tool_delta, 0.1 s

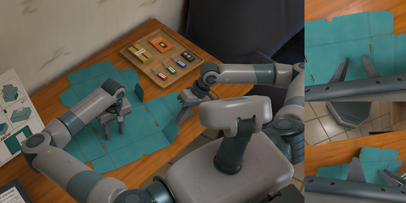R 164 1367 1031, -39 90 -22, -78 -45 -44, 0. L -86 1406 1002, 0 100 0, -87 0 -49, 50. Base. Camera 1420, 4 77 64, 100 -5 0

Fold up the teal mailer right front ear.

R500539513503500500500 L501500510500501500501
